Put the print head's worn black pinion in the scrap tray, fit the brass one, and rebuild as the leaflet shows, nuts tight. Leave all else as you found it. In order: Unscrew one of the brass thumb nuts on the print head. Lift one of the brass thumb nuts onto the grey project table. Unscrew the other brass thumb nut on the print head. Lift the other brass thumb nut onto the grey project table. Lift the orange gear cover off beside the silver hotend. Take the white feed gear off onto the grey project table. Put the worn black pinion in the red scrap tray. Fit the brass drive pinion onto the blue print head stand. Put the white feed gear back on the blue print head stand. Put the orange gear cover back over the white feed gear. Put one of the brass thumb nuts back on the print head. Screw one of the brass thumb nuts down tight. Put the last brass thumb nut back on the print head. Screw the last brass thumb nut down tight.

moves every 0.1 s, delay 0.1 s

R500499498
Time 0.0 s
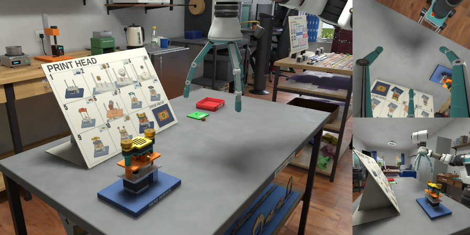C520 R530562450500600500431500428175t500404700i583548700m417548700e613503479

R499499497t500506500i495497500m505497500
R497500494500499500500t500512500i490494500m510494500
R491500484500498500500t500512500i490494500m510494500
R483500470500496500500t500511500i491495500m509495500
R474499455500494500500t500511500i490495500m510495500
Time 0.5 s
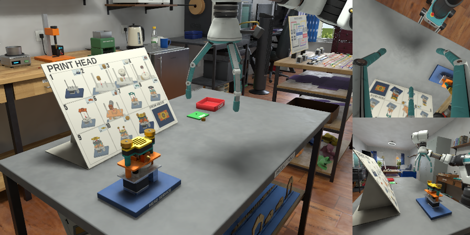C520 R529563448500600500432500427154t500417700i572542700m428542700e609503478

R467499443501492500500t500511500i491495500m509495500
R463499436501490500500t500511500i491495500m509495500
R462500432500490500500t500511500i491494500m509494500
R461500431500490500500t500511500i491494500m509494500
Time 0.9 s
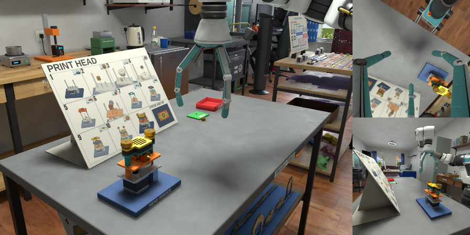C520 R518563429500600500439501421126t500431700i561535700m439535700e592501470

R461499431500490501500t500511500i490494500m510494500
R461499431500490501500t500511500i490495500m510495500
R461499432500490501500t500511500i490495500m510495500
R464500437500491500500t500512500i490494500m510494500
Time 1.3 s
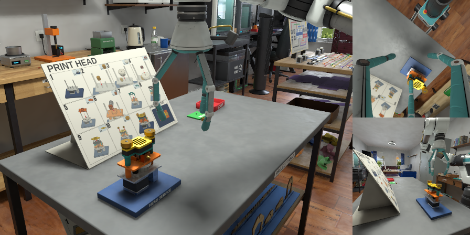C520 R504563407501600501449501414097t500446700i548528700m452528700e573499456

R468500444500492501500t500512500i490494500m510494500
R476499457500493501500t500512500i490494500m510494500
R485499472t500512500i490494500m510494500
R492499485t500512500i489494500m511494500
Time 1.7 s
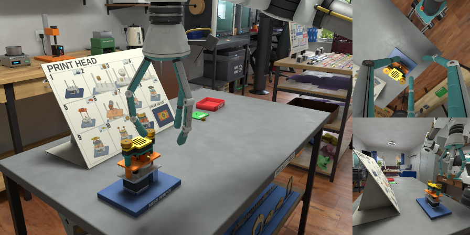C520 R494563389501600501457501410067t500462700i536521700m464521700e562499444

Rt500513500i489494500m511494500
Rt500506500i489494500m511494500
Rt500505500i495497500m505497500
Rt500501500
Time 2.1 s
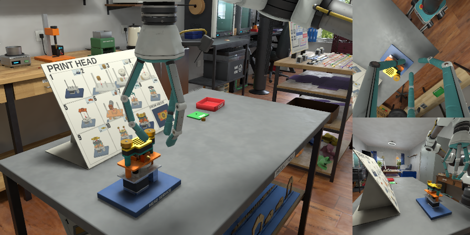C520 R493563387500600501458501409038t500475700i522513700m478513700e561499443

Rt500510498i491495497m509495497
Rt500502499i498499499m502499499
Rt500499500m501500500
R500499498i503502501
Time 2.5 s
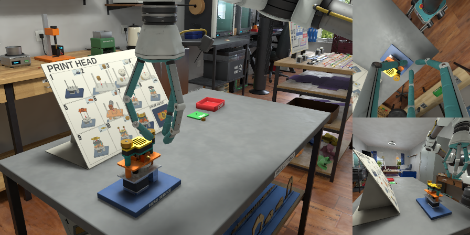C520 R493563387500600500458500409027t500481699i517510698m483510698e561499443

R500498497
hold
hold
hold
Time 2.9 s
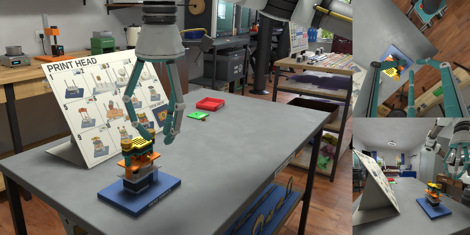C520 R493562386500600500458500409032t500478699i519511699m481511699e561499442

hold
B504498500
B516492500
R500500500 B530484500
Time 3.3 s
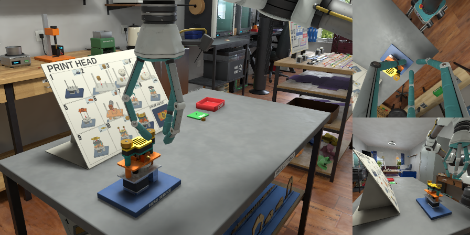C520 R492562388500600501458501409032t500478699i519511699m481512699e560499445

B540477500
R503499505499500500500 B544474500
B543476499
R503498499 B535482499
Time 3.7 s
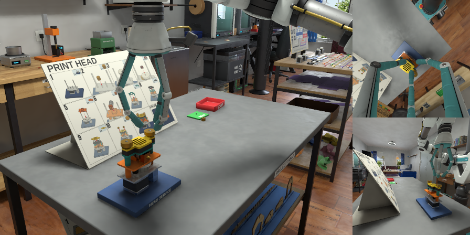C520 R486562409500600500458500409032t500478699i519511699m481512699e555499465

B521490500
hold
hold
hold
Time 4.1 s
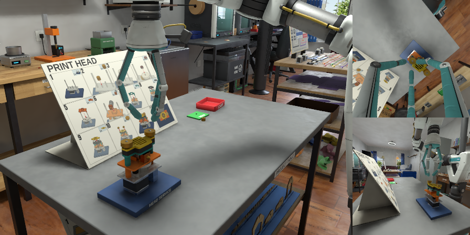C520 R484562414500600500458500409032t500478699i519511699m481512699e551499469

hold
hold
hold
hold
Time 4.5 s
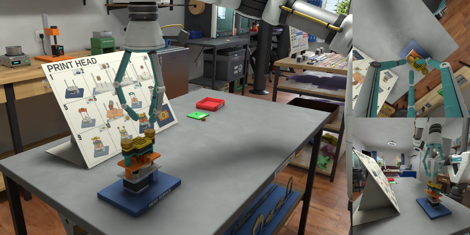C520 R484563414500600500458500409032t500478699i519511699m481512699e552499470

hold
hold
hold
R501503499
R502508499
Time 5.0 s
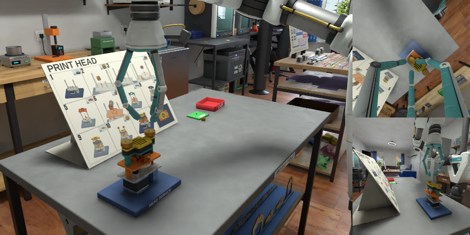C520 R484563414500600500458500409032t500478699i519511699m481512699e552499470

R503518499
R502526499
R501525499
R500519499
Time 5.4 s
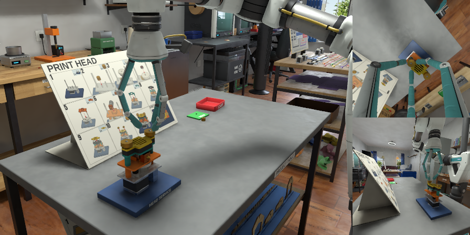C520 R485570414500600500458500409032t500478699i519511699m481512699e552503472

R500510498
hold
hold
hold
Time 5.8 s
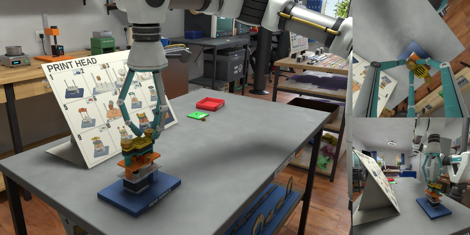C520 R485573414500600500458500409032t500478699i519511699m481511699e552504472

Rt500502500i499499500m501498500
Rt500505500i497498500m503497500
hold
Rt500505500i497498500m504498500
Rt500500501i497498500m504498500
Rt500499500m504498500
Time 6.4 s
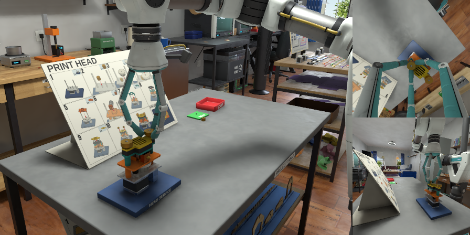C520 R485573414500600500458500409023t500481700i516509699m485508700e552504472

Rt500502499i501500500m501500500
Rt500509497i493496497m508496497
Rt500515495i485492494m516491493
Rt500518494i479488492m521488491
R501499498500496500500t500514496i483490494m518490493
R501499498500477500500t500511497i487492496m514493495
R501499498500454500500
